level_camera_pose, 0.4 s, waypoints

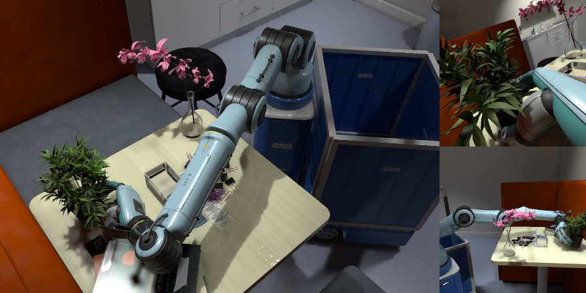R -297 837 578, -83 52 19, 13 -15 98, 62, tips 16 11 148, 28 94 149, 7 88 148, -11 49 69, -26 49 62. Camera 1625, 1 73 69, 100 -2 0
R426709395417552519513485598062t500500500i500500500m500500500r500500500l500500500

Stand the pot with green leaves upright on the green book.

R440696381415552505496485599047t504522498i499485498m500492498r499501498l500501499
